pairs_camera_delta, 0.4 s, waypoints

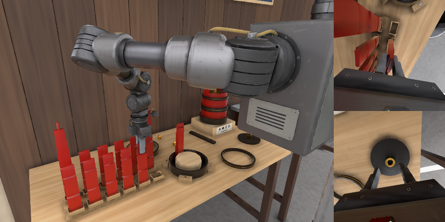R 523 114 1296, 0 94 34, 84 -19 51, 54. L -108 158 862, 0 94 35, 55 29 -78, 16. Base. Camera 631, 0 -94 -35

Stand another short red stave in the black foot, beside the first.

R: position x=+0 y=+0 z=+0 rotation rx=+0.0 ry=-0.7 rz=+0.2 | L: position x=+0 y=-15 z=-6 rotation rx=+0.2 ry=+0.0 rz=-0.1 grip=-7 | base forward=+0 left=+0 turn_left=+0.0
